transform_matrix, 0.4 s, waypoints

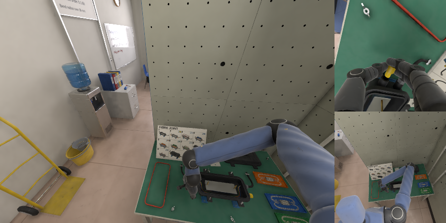R 484 -86 80, 21 -3 -98, 90 41 18, 4, tips 0 -17 175, 15 -1 174, -15 20 178. Base. Camera 145 8 925, 81 12 -57, 14 -99 0
matrix: -0.392 0.897 0.207 0.484 0.913 0.406 -0.032 -0.086 -0.113 0.177 -0.978 0.080; gripper: 0.004; thumb: 0.000 -0.017 0.175; index: 0.015 -0.001 0.174; middle: -0.015 0.020 0.178
base: 0.000 0.000 0.000

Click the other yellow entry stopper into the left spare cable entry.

matrix: -0.383 0.899 0.211 0.483 0.919 0.393 -0.005 -0.095 -0.088 0.192 -0.977 0.080; gripper: 0.000; thumb: 0.000 -0.003 0.170; middle: -0.015 -0.002 0.169
